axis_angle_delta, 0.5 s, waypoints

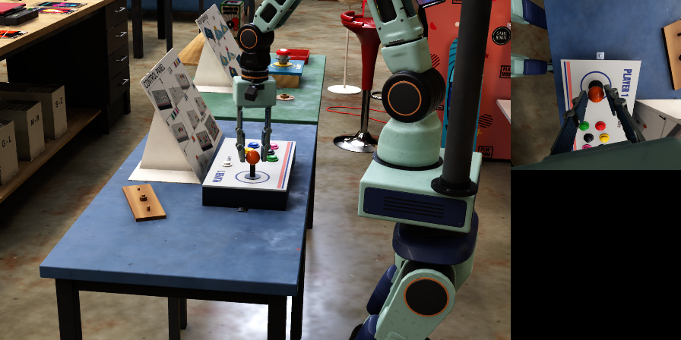R 406 -70 980, 0 0 -100, 88 48 1, 40. Base. Camera -147 1534 1579, 30 -88 -36, -94 -33 2

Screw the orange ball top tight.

position: 0.0 0.0 0.0; rotation: 0.00 0.00 -1.00 3.0; gripper: 0.0
base: 0.0 0.0 0.0
